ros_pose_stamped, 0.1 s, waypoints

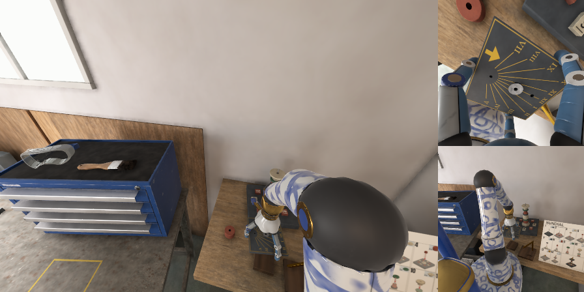R 400 73 124, 0 0 -100, 15 -99 0, 139, tips 0 -65 150, 75 39 143, -74 38 144. Base. Camera 28 171 771, 82 19 -53, 23 -97 0
pose: {position: {x: 0.4002, y: 0.0725, z: 0.1236}, orientation: {x: 0.997, y: 0.073, z: 0.002, w: 0.001}}
gripper: {position: 0.1395}
thumb: {thumb_x: 0.0000, thumb_y: -0.0653, thumb_z: 0.1497}
index: {index_x: 0.0753, index_y: 0.0388, index_z: 0.1430}
middle: {middle_x: -0.0740, middle_y: 0.0379, middle_z: 0.1437}
base: {forward: 0.0000, left: 0.0000, turn_left: 0.000}

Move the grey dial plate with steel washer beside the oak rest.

pose: {position: {x: 0.3736, y: 0.0787, z: 0.0580}, orientation: {x: 0.998, y: -0.057, z: 0.001, w: 0.002}}
gripper: {position: 0.1235}
thumb: {thumb_x: 0.0000, thumb_y: -0.0528, thumb_z: 0.1508}
index: {index_x: 0.0064, index_y: 0.0238, index_z: 0.1430}
middle: {middle_x: -0.0085, middle_y: 0.0244, middle_z: 0.1437}
base: {forward: 0.0001, left: 0.0001, turn_left: 0.000}
